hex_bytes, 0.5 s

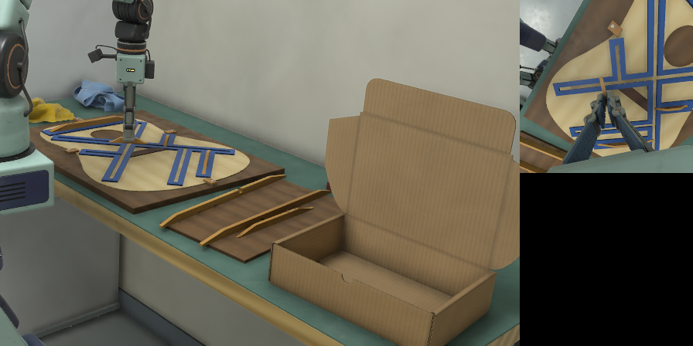R -251 544 1687, 0 100 -2, -13 2 99, 6. Base. Camera 633, 3 34 94, 100 -8 0

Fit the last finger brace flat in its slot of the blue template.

A7A9FD9057FB7E89A1FFF800800800
